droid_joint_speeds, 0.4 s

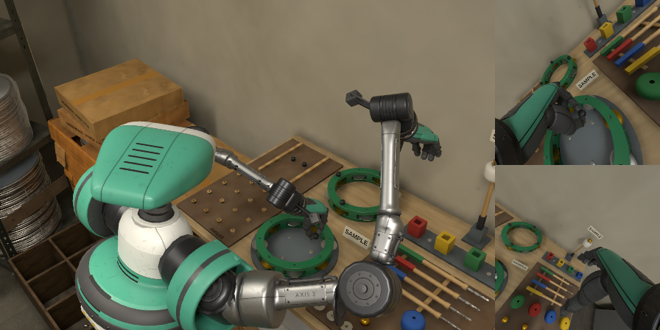R joints 132 59 -75 89 -94 99 -151, 536 -307 417, 0 0 -100, 100 0 0, 96, tips 15 -12 123, 21 106 124, 4 106 125, -13 107 122, -28 104 102. L joints 99 13 -90 104 49 -89 88, 490 -92 89, 0 0 -100, -100 7 0, 4, tips 15 -33 124, 16 -60 125, 6 -44 67, -10 -42 60, -22 -40 54. Torso joints 172. Base. Camera -286 -774 1107, 50 62 -60, 74 -67 -6

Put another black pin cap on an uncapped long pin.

[0.00, 0.00, 0.00, 0.00, 0.00, 0.00, 0.00, 0.00, 0.000, 0.000, 0.000, 0.000, 0.000, 0.000, 0.000, 0.000, 0.000, 0.000, 0.000, 0.000, 0.000, 0.000, 0.000, -0.05, -0.29, -0.02, -0.09, -0.06, -0.09, 0.12, 1.00, 0.000, 0.000, 0.000, 0.000, 0.000, 0.000, 0.000, 0.000, 0.000, 0.000, 0.000, 0.000, 0.000, 0.000, 0.000, 0.000, 0.000, 0.000, 0.000]
